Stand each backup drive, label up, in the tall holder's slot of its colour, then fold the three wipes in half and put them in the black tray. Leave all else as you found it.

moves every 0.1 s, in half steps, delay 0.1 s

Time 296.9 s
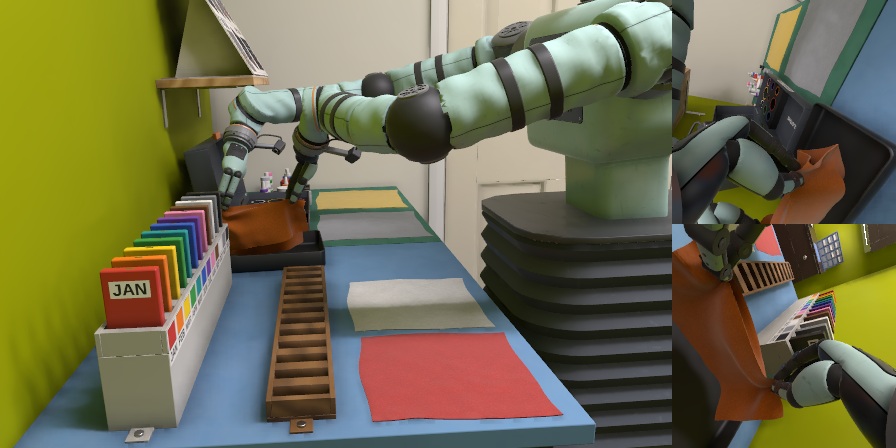C514 R443552502462593498505500400000t515542602i518554604m504544604e521505557 L476551505459591498505500400000t512476604i518464603m503465604e524511417

hold
hold
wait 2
R504500489 L504504489
R504502480 L505512482
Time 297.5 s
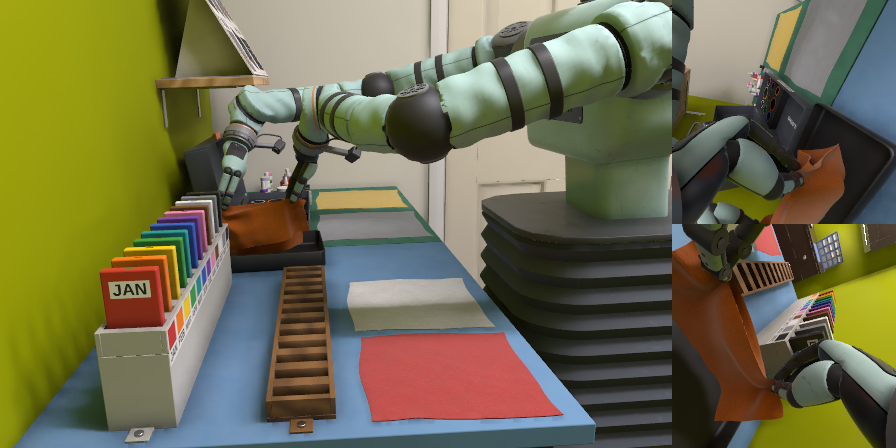C514 R443552502462593498505500400000t515542602i518554604m504544604e521505557 L476551505459591498504500400000t512476604i518464603m503465604e524511417

R504504480 L503514483
R505508487 L503516488
R504512494 L504518494
R504516498 L504518498
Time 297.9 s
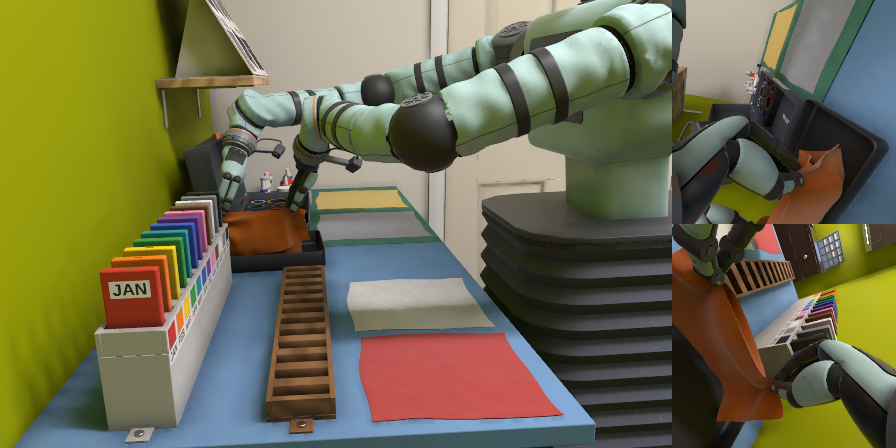C514 R443554499462593498505500400000t515542602i518554604m504544604e521506555 L476555502459591498505500400000t512476604i518464603m503465604e525514414

R504518498 L502518499
R504518498 L502518499
R504514503 L504514503
R502510508 L502510508
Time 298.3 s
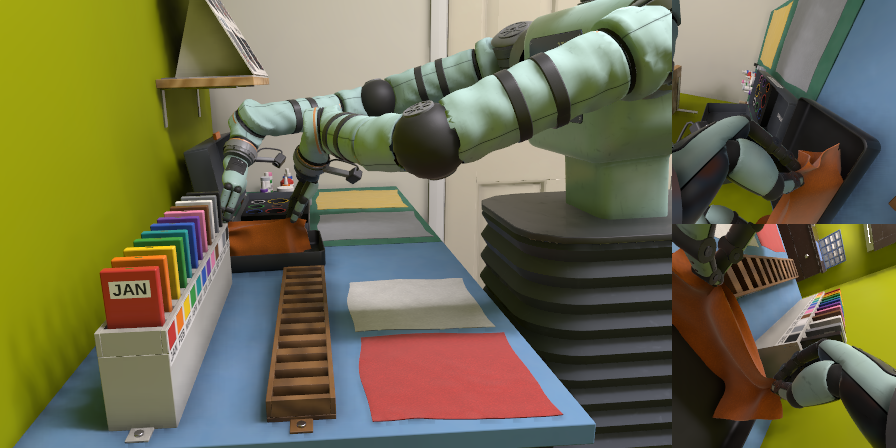C514 R443559499462593498505500400000t515542602i518554604m504544604e521509554 L476560502459591498504500400000t512476604i518464603m503465604e526516415

R503506516 L503506514
R503506521 L503504521
R502506523 L502504523
R502504523 L502506521
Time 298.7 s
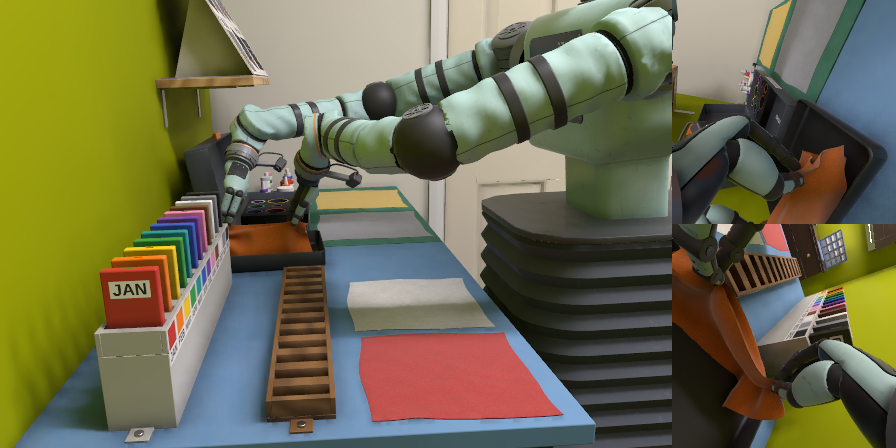C514 R443562503462593498505500400000t515542602i518554604m504544604e522510555 L476562506459591498504500400000t512476604i518464603m503465604e526517418

R502504521 L501506520
R501506520 L502506521
R503508519 L503508519
R503506521 L503508519
